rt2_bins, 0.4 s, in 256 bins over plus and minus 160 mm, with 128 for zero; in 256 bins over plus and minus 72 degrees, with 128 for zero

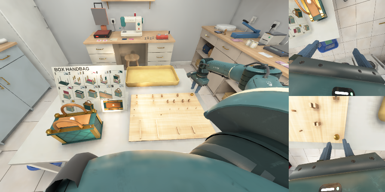R 414 -640 66, -1 0 -100, 98 -19 -1, 36. L 476 377 426, 0 0 -100, -61 79 0, 110. Base. Head -29 46. Camera 100 -39 584, 61 -34 -72, -49 -87 0

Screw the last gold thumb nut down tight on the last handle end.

0 128 129 128 128 128 128 172 128 128 128 128 128 128 0 128 128 128 128 128
